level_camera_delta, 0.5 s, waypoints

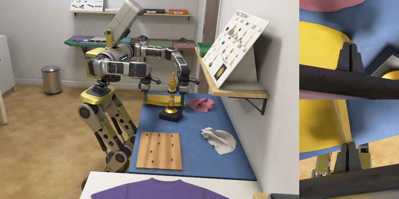R -9 705 1585, 0 100 0, -12 0 -99, 3. L 223 704 1557, 0 100 -1, -12 -1 -99, 3. Base. Camera 751, 1 41 91, 100 -2 0

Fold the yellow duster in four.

R504474533492500501502 L504473532494500502501 B500500500
